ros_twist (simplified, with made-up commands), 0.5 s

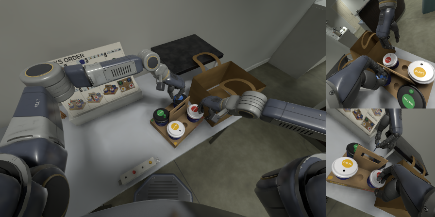R 418 -200 201, 0 0 -100, 88 47 0, 24, tips 15 27 124, 24 66 126, 6 66 125, -10 40 66, -22 39 60. L 502 -61 235, -2 1 -100, -17 99 1, 3, tips 15 -36 125, 24 -52 126, 6 -56 125, -10 -43 56, -22 -41 51. Base. Head 0 56. Camera 105 -1 720, 56 0 -83, 0 -100 0

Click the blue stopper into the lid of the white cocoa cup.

right_twist: {linear: {x: 0.000, y: -0.001, z: 0.000}, angular: {x: 0.00, y: 0.00, z: 0.00}}
right_gripper: {position: 0.024}
right_thumb: {thumb_x: 0.000, thumb_y: 0.000, thumb_z: 0.000}
right_index: {index_x: 0.000, index_y: 0.000, index_z: 0.000}
right_middle: {middle_x: 0.000, middle_y: 0.000, middle_z: 0.000}
right_ring: {ring_x: 0.000, ring_y: 0.000, ring_z: 0.000}
right_little: {little_x: 0.000, little_y: 0.000, little_z: 0.000}
left_twist: {linear: {x: 0.102, y: -0.118, z: -0.057}, angular: {x: -0.01, y: -0.01, z: 0.39}}
left_gripper: {position: 0.000}
left_thumb: {thumb_x: 0.000, thumb_y: 0.000, thumb_z: 0.000}
left_index: {index_x: 0.000, index_y: 0.000, index_z: 0.000}
left_middle: {middle_x: 0.000, middle_y: 0.000, middle_z: 0.000}
left_ring: {ring_x: 0.000, ring_y: 0.000, ring_z: 0.000}
left_little: {little_x: 0.000, little_y: 0.000, little_z: 0.000}
cmd_vel: {linear: {x: 0.000, y: 0.000}, angular: {z: 0.000}}
head: {pan: 0.00, tilt: 0.00}
